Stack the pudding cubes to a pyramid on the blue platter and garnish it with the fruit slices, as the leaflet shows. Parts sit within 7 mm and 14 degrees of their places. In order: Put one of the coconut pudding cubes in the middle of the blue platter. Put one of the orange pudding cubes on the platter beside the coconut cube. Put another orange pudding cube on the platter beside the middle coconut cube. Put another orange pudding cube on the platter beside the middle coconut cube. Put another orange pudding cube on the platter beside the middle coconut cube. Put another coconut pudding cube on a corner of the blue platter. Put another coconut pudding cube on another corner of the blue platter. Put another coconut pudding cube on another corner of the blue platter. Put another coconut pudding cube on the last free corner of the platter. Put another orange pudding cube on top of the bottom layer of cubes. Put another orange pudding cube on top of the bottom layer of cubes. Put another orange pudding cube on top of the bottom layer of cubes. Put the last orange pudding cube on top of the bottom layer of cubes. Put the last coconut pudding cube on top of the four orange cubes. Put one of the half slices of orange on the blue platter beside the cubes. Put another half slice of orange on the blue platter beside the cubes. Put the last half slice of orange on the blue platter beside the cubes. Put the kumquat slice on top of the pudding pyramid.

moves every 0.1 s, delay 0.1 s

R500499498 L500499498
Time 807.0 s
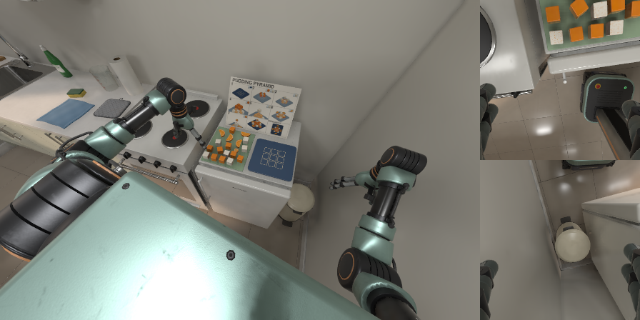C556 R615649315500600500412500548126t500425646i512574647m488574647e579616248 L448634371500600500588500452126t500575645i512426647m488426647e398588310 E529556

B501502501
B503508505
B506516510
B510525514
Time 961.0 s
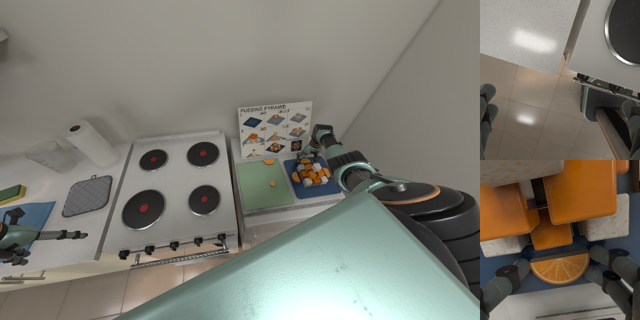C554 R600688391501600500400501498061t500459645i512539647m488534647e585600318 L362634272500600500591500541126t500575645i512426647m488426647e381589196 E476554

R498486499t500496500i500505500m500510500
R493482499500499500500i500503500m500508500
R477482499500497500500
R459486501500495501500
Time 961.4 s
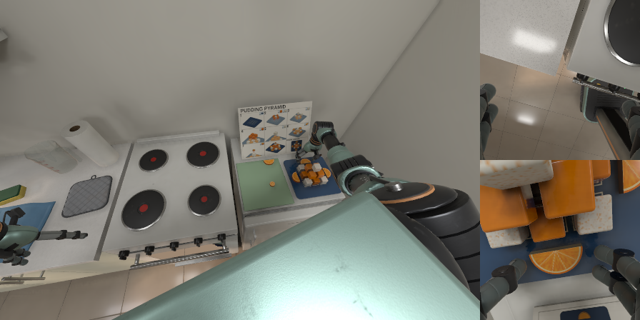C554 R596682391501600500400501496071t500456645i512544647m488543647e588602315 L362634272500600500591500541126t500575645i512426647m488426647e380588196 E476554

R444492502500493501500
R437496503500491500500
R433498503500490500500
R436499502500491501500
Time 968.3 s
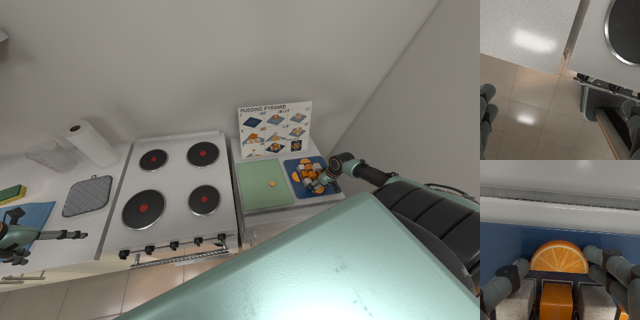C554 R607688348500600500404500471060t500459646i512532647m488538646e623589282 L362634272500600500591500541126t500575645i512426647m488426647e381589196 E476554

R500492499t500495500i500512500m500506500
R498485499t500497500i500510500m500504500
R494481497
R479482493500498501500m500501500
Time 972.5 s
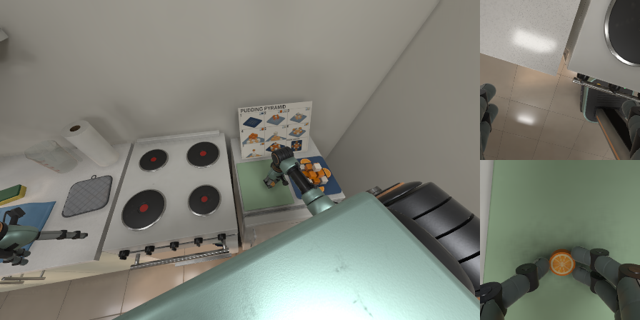C554 R548689356500600500411500454021t500481646i512519647m488520647e578624282 L362634272500600500591500541126t500575645i512426647m488426647e381589196 E476554

Rt500503498i500498499m500498499
R501499499t500504498i500497499m500499499
R502492500
R507484501m500498499
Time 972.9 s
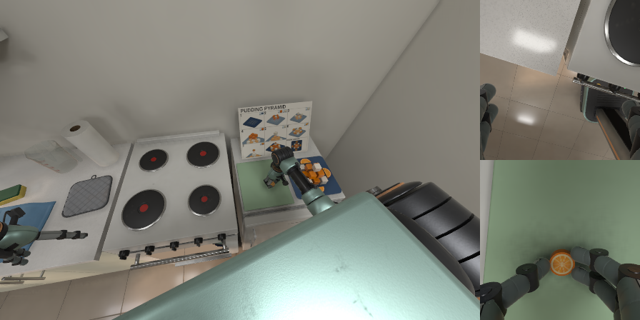C554 R548688356500600500411500454020t500482645i512519646m488519646e579623282 L362634272500600500591500541126t500575645i512426647m488426647e381589196 E476554

R521475504
R535471507
R546470510
R551472511
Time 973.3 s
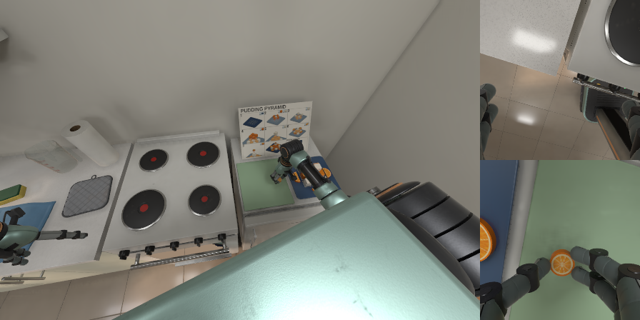C554 R560677359500600500411500454020t500482645i512519646m488519646e593616286 L362634272500600500591500541126t500575645i512426647m488426647e381589196 E476554

R553473512
R552474512
R553475512
R553475512
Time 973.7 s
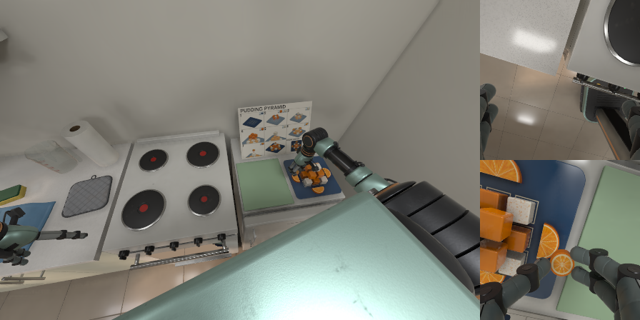C554 R581667364500600500411500454020t500482645i512519646m488519646e613598291 L362634272500600500591500541126t500575645i512426647m488426647e380589196 E476554

R552477512
R549480511
R537488508
R524495505
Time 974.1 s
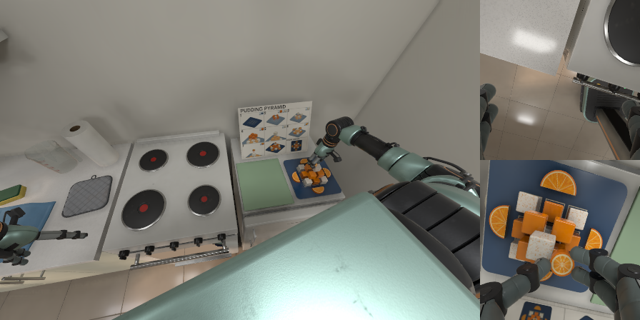C554 R601659369500600500411500454020t500482645i512518646m488519646e622581295 L362634272500600500591500541126t500575645i512426647m488426647e380589196 E476554

R512500501
hold
hold
hold
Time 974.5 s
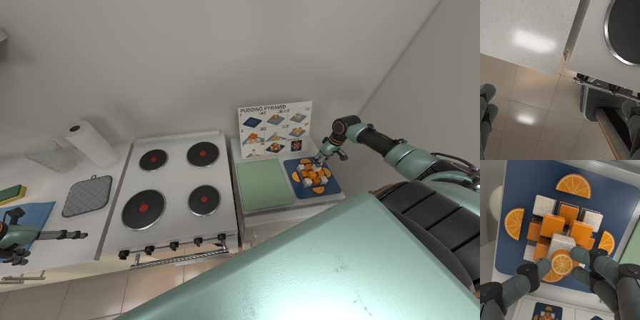C554 R604659370500600500411500454020t500482645i512518646m488519646e623580295 L362634272500600500591500541126t500575645i512426647m488426647e381589196 E476554

hold
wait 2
R499499498
hold
hold
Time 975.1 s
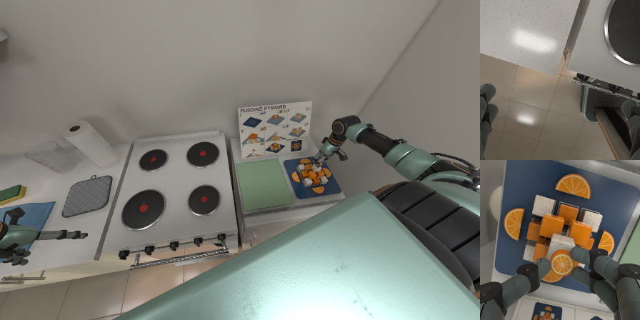C554 R603659369500600500411500454020t500482645i512518646m488519646e623580295 L362634272500600500591500541126t500575645i512426647m488426647e380589196 E476554

hold
R501505499
R501511499
R501512499
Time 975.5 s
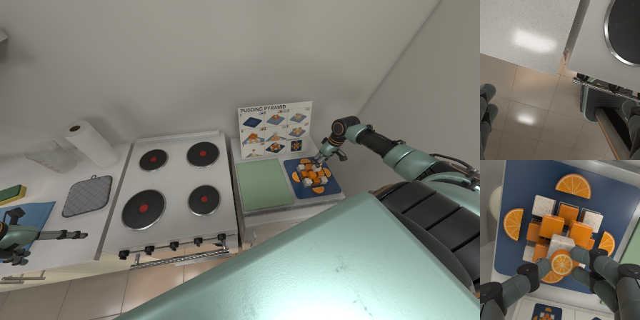C554 R604662370500600500411500454020t500482645i512518646m488519646e622583295 L362634272500600500591500541126t500575645i512426647m488426647e380589196 E476554

R501508499
R500504499
hold
hold
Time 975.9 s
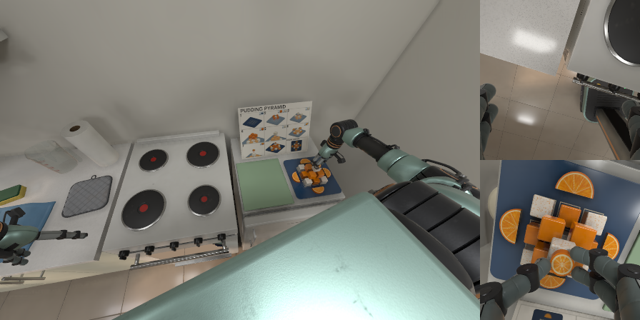C554 R604664369500600500411500454020t500482645i512518646m488519646e621585294 L362634272500600500591500541126t500575645i512426647m488426647e380589196 E476554

hold
R500500498t500501500i500499500m500499500
Rt500499500i500499500m500499500
Rt500498500i500502500m500502500
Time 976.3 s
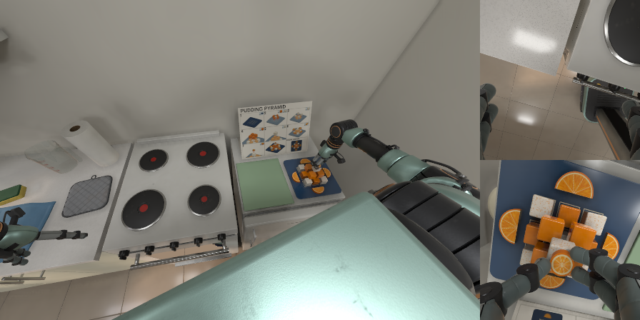C554 R604664369500600500411500454020t500481645i512518646m488519646e621585294 L362634272500600500591500541126t500575645i512426647m488426647e381589196 E476554

R501498499t500497500i500503500m500503500
R501495499t500496500i500505500m500505500
R500491499t500492500i500508500m500508500
R500486499499500500500t500484500i500516500m500516500
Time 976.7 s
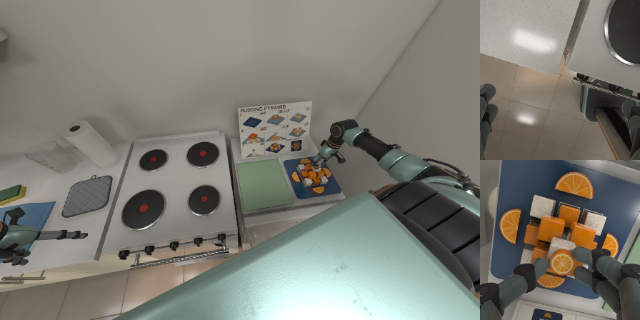C554 R604663369500600500411500454030t500476645i512523646m488524646e622583294 L362634272500600500591500541126t500575645i512426647m488426647e380589196 E476554

R501480499498500500500t500485500i500515500
R501472500495500500500i500510500
R500468500492500501500
R500473500493500501500
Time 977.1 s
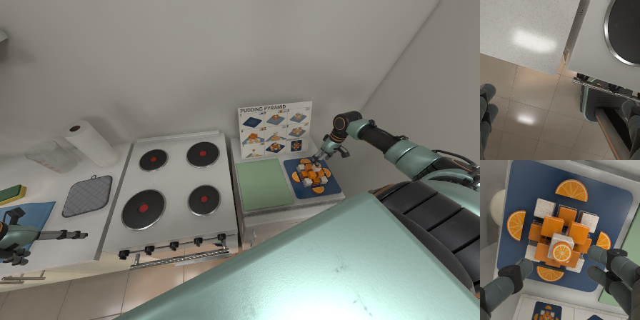C554 R604653370500600494411497454058t500462645i512537647m488537646e622578298 L362634272500600500591500541126t500575645i512426647m488426647e380589196 E476554

R500481499495500500500
R501491498
hold
hold
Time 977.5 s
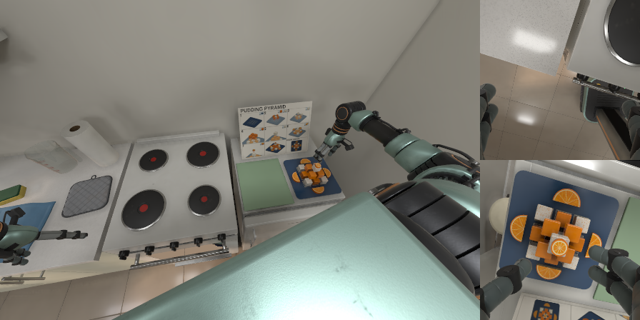C554 R604648369500599489411495454059t500462645i512537647m488537646e622578299 L362634272500600500591500541126t500575645i512426647m488426647e381589196 E476554

hold
hold
hold
hold
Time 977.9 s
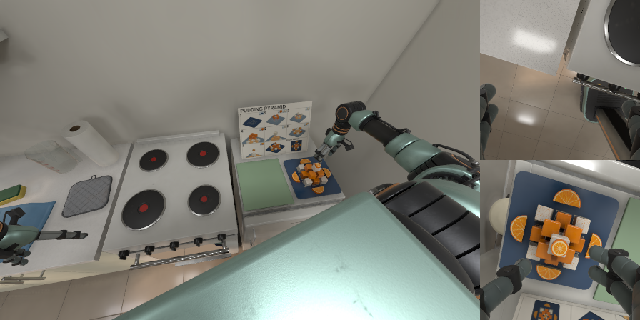C554 R604648369500599489411495454059t500462645i512537647m488537646e622578299 L362634272500600500591500541126t500575645i512426647m488426647e380589196 E476554

hold
hold
hold
hold
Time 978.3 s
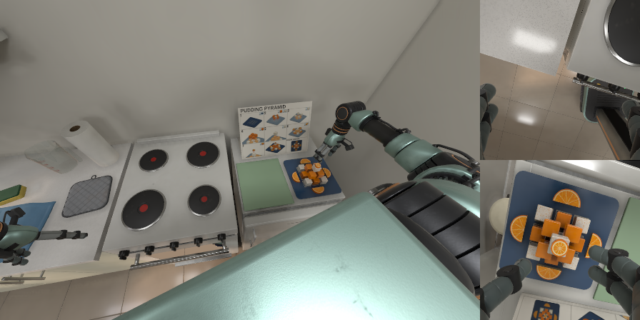C554 R604648369500599489411495454059t500462645i512537647m488537646e622578299 L362634272500600500591500541126t500575645i512426647m488426647e380589196 E476554

done
